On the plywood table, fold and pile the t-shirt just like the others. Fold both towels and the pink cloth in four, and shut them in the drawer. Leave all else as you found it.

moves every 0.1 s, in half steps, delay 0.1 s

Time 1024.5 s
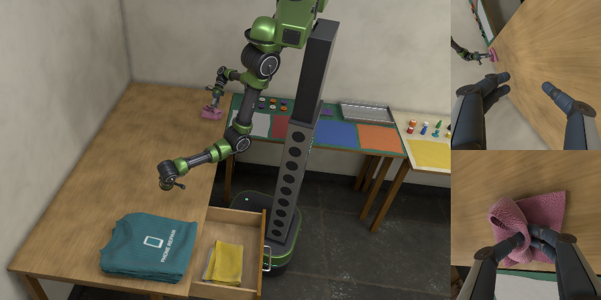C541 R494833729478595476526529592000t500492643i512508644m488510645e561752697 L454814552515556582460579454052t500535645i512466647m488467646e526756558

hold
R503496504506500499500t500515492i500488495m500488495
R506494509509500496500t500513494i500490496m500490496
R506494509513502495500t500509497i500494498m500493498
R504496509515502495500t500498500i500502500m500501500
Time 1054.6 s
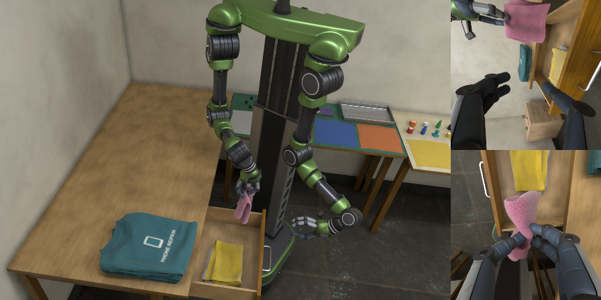C541 R537801516490599496401491510002t500493642i512514646m488511645e503758603 L588811478402517509517598498051t500534645i512467647m488467646e591758539

hold
hold
hold
hold
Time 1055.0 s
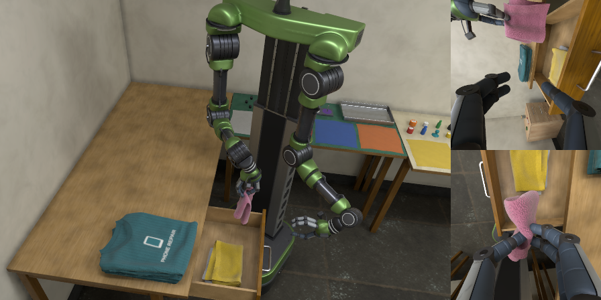C541 R537801516490599496401491510002t500493642i512514646m488511645e503758603 L588811478402517509517598498051t500534645i512467647m488467646e591758539

hold
hold
hold
hold
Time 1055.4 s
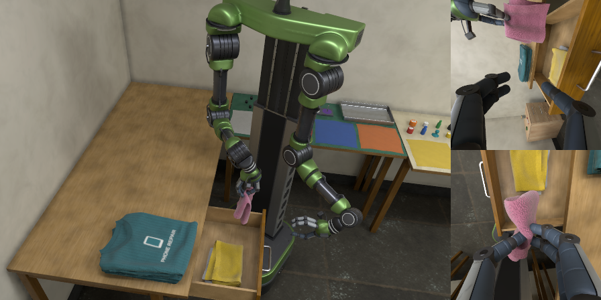C541 R537801516490599496401491510002t500493642i512514646m488511645e503758603 L588811478402517509517598498051t500534645i512467647m488467646e591758539

hold
hold
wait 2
R494500499500500502500
R487500497501500506500
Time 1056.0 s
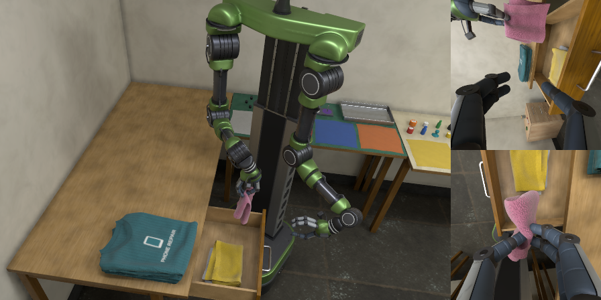C541 R537801516490599496401491510002t500493642i512514646m488511645e503758603 L588811478402517509517598498051t500534645i512467647m488467646e591758539

R478500494504500509500
R472498493504500511500
R467498490505500513500
R463500489505502515500
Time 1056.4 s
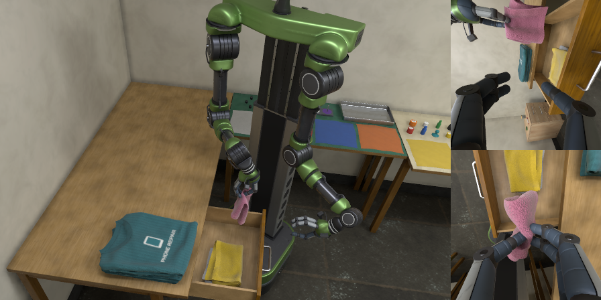C541 R534801515486599497401486509002t500493642i512514646m488511645e504758601 L588811478402517509517598498051t500534645i512467647m488467646e591758539

R463500489506502517500
R463500489506502517500
R465500489505500515500
R465500489505500515500m500485493
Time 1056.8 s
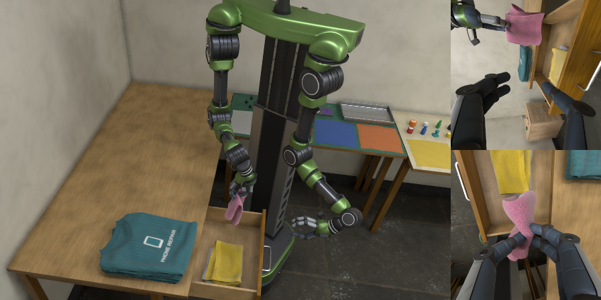C541 R527801513476597501403476510002t500493641i512514646m488511645e505758597 L588811478402517509517598498051t500534645i512467647m488467646e591758539

R470500492505500513500
R476498493502500512500
R485498497
hold
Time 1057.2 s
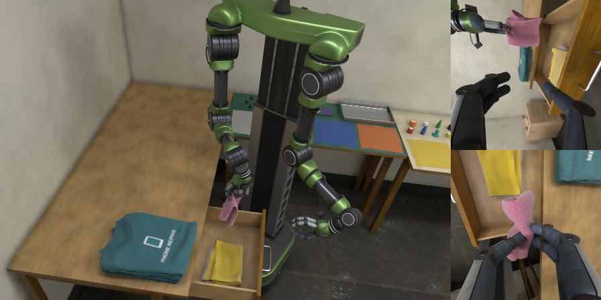C541 R522801511470595503405469509002t500493641i512514646m488511645e505758594 L588811478402517509517598498051t500534645i512467647m488467646e591758539

Ri500482492
hold
hold
hold
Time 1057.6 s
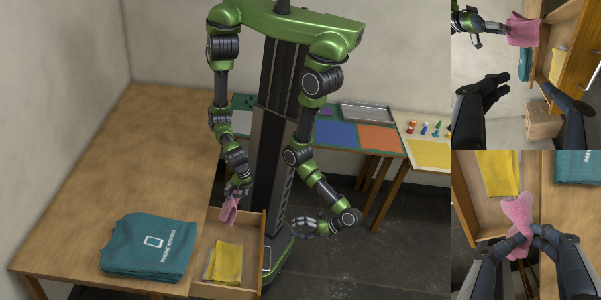C541 R522801511469595503405469509002t500493641i512514646m488511645e505758594 L588811478402517509517598498051t500534645i512467647m488467646e591758539

hold
R498500502 L500500502
R498508502e500510500 L500508502e500510500
R498522502e500524500 L500522502e500524500
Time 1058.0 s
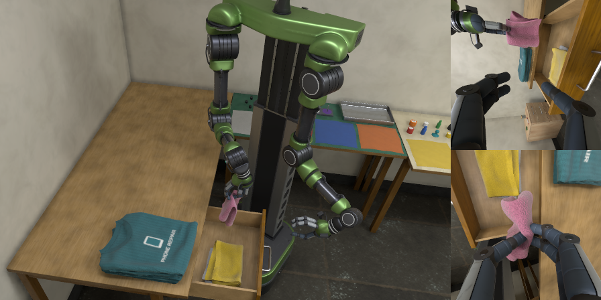C541 R522801511469595503405469509002t500493641i512514646m488511645e505758594 L588811478402517509517598498051t500534645i512467647m488467646e591758539

R500540502e500540500 L498540502e500540500
R500556502e500550500 L498556502e502550498
R500564502e500554502 L498564502e502554498
R500564502e500556502 L500564502e502556498
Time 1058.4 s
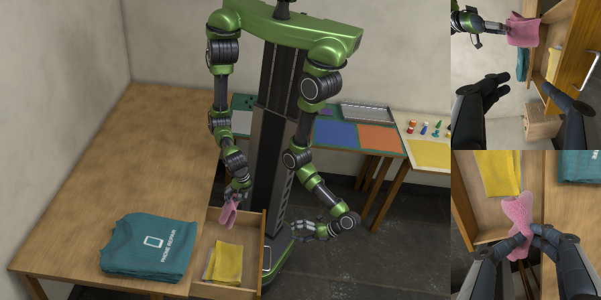C541 R522809511469595503405469509002t500493641i512514646m488511645e505765594 L588820478402517509517599498051t500534645i512467647m488467646e591765539

R500560502e500556500 L500558502e500556500
R500554502e500556500 L500554502e500556500
R498554502e500556500 L500552502e500556500
R498552502e500556500 L500552502e500556500
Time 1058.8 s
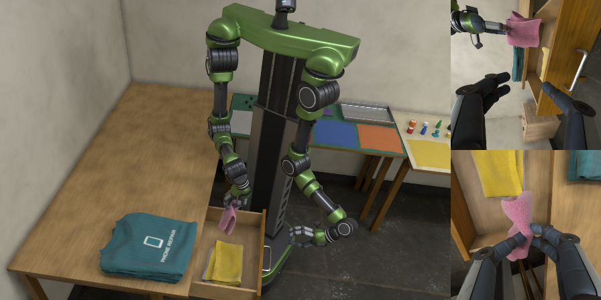C541 R522819511469595503405469509002t500493641i512514646m488511645e505774594 L588829478402517509517599498051t500534645i512467647m488467646e591774539

R498554502e500556500 L500554502e500556500
R500554502e500556500 L500554502e500556500
R500546502e500556498 L498546502e498556502
R500532502e502546498 L498532502e497546505
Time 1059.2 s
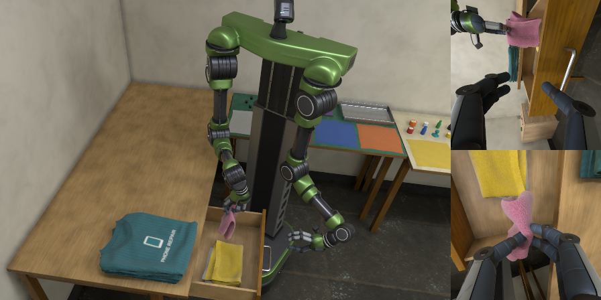C541 R522828511469595503405469509002t500493641i512514646m488511645e505783594 L588838478402517509517598498051t500534645i512467647m488467646e591783539

hold
hold
L500500502
hold
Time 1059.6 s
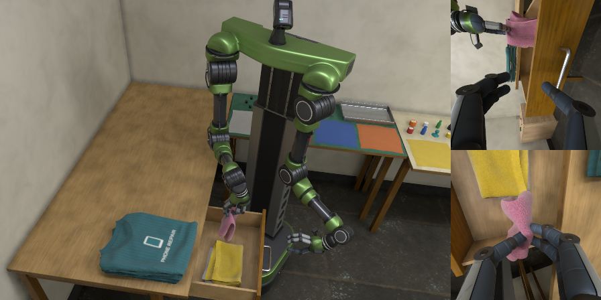C541 R522830511469595503405469509002t500493641i512514646m488511645e505787594 L588840478402517509517598498051t500534645i512467647m488467646e591787539

hold
hold
hold
R495504503500500502500
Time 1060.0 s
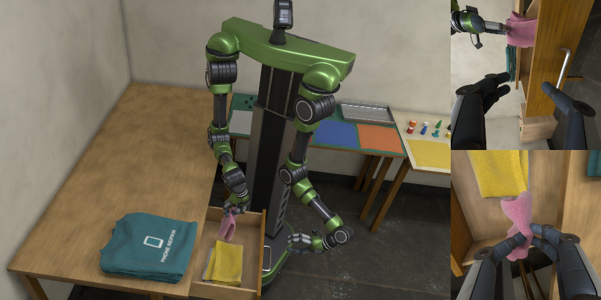C541 R522830511469595503405469509002t500493641i512514646m488511645e505787594 L588840478402517509517598498051t500534645i512467647m488467646e591787539

R487510505501500504500
R479516506502500508500
R473520508500500510500
R471524508500500512500
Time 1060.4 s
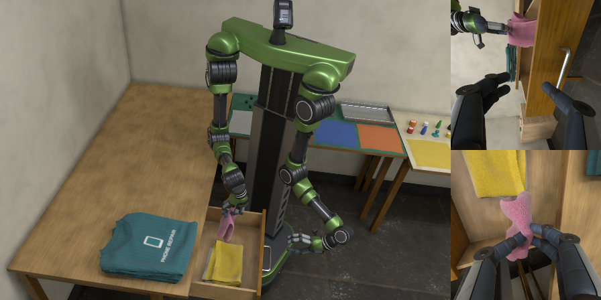C541 R519832512466594504406466509002t500493641i512514646m488512646e505787595 L588840478402517509517598498051t500534645i512467647m488467646e591787539

R469528508501500514500
R467532511501500514500
R467536511501500514500
R469538510500500512500
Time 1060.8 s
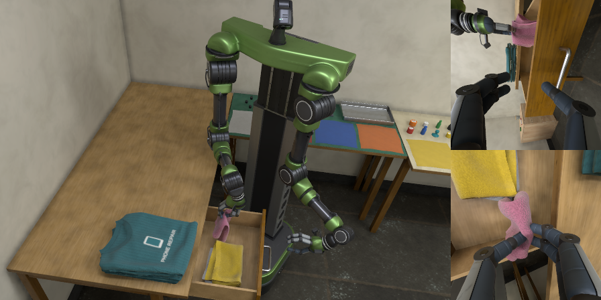C541 R514837513459591504409459509002t500494641i512514646m488512646e505787596 L588840478402517509517598498051t500534645i512467647m488467646e591787539

R471538510500500510500
R474536511
R478534511501500506500
R482530510
